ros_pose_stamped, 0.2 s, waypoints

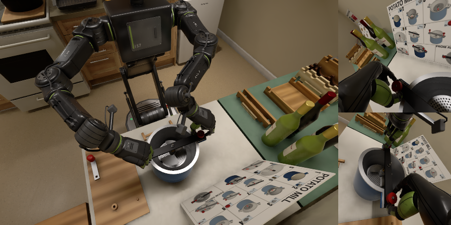R 613 -213 178, 1 1 -100, 48 88 1, 18, tips 15 24 124, 15 70 125, 7 44 74, -10 40 66, -22 39 59. L 616 32 178, -1 0 -100, -49 -87 0, 17, tips 15 -24 124, 15 -70 126, 6 -43 74, -10 -40 66, -22 -39 59. Base. Camera 849 -214 759, -53 24 -81, 41 91 0
right_pose: {position: {x: 0.6132, y: -0.2134, z: 0.1776}, orientation: {x: 0.245, y: 0.970, z: 0.003, w: 0.002}}
right_gripper: {position: 0.0177}
right_thumb: {thumb_x: 0.0150, thumb_y: 0.0241, thumb_z: 0.1243}
right_index: {index_x: 0.0148, index_y: 0.0696, index_z: 0.1252}
right_middle: {middle_x: 0.0066, middle_y: 0.0439, middle_z: 0.0737}
right_ring: {ring_x: -0.0099, ring_y: 0.0404, ring_z: 0.0657}
right_little: {little_x: -0.0216, little_y: 0.0391, little_z: 0.0595}
left_pose: {position: {x: 0.6162, y: 0.0322, z: 0.1780}, orientation: {x: 0.967, y: -0.253, z: -0.003, w: 0.001}}
left_gripper: {position: 0.0174}
left_thumb: {thumb_x: 0.0153, thumb_y: -0.0242, thumb_z: 0.1244}
left_index: {index_x: 0.0153, index_y: -0.0699, index_z: 0.1256}
left_middle: {middle_x: 0.0064, middle_y: -0.0433, middle_z: 0.0737}
left_ring: {ring_x: -0.0098, ring_y: -0.0403, ring_z: 0.0659}
left_little: {little_x: -0.0217, little_y: -0.0393, little_z: 0.0594}
base: {forward: 0.0000, left: 0.0000, turn_left: 0.000}

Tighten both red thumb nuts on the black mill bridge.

right_pose: {position: {x: 0.6123, y: -0.2122, z: 0.1779}, orientation: {x: 0.248, y: 0.969, z: 0.007, w: 0.002}}
right_gripper: {position: 0.0004}
right_thumb: {thumb_x: 0.0158, thumb_y: 0.0309, thumb_z: 0.1235}
right_index: {index_x: 0.0151, index_y: 0.0626, index_z: 0.1253}
right_middle: {middle_x: 0.0066, middle_y: 0.0439, middle_z: 0.0738}
right_ring: {ring_x: -0.0100, ring_y: 0.0397, ring_z: 0.0644}
right_little: {little_x: -0.0214, little_y: 0.0391, little_z: 0.0595}
left_pose: {position: {x: 0.6163, y: 0.0330, z: 0.1785}, orientation: {x: 0.966, y: -0.257, z: -0.004, w: 0.000}}
left_gripper: {position: 0.0000}
left_thumb: {thumb_x: 0.0153, thumb_y: -0.0341, thumb_z: 0.1227}
left_index: {index_x: 0.0162, index_y: -0.0575, index_z: 0.1231}
left_middle: {middle_x: 0.0063, middle_y: -0.0438, middle_z: 0.0735}
left_ring: {ring_x: -0.0098, ring_y: -0.0403, ring_z: 0.0655}
left_little: {little_x: -0.0207, little_y: -0.0393, little_z: 0.0584}
base: {forward: -0.0002, left: 0.0000, turn_left: 0.000}
